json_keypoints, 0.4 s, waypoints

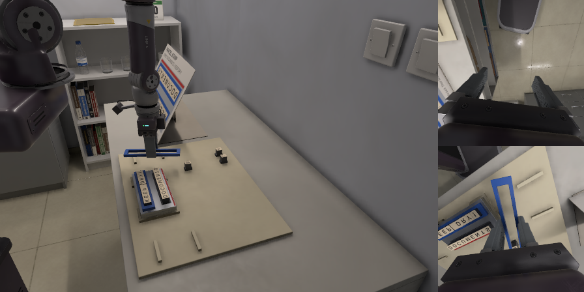R 239 -368 897, -1 0 -100, 100 -4 -1, 31. L 351 -16 1031, 0 0 -100, 0 100 0, 94. Base. Camera -559 -495 1381, 86 -8 -51, -9 -100 2
{"right": {"points": [239.2, -368.2, 1016.8, 213.1, -367.1, 896.9, 263.9, -368.9, 896.6]}, "left": {"points": [351.0, -16.6, 1150.9, 350.6, 40.5, 1031.0, 350.6, -73.5, 1030.8]}, "base": [0.0, 0.0, 0.000]}

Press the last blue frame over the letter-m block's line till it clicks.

{"right": {"points": [154.7, -391.0, 1016.3, 141.0, -376.1, 896.4, 166.7, -405.2, 896.1]}, "left": {"points": [350.2, -16.7, 1150.8, 350.0, 40.4, 1030.9, 350.0, -73.6, 1030.8]}, "base": [-0.1, 0.0, 0.001]}
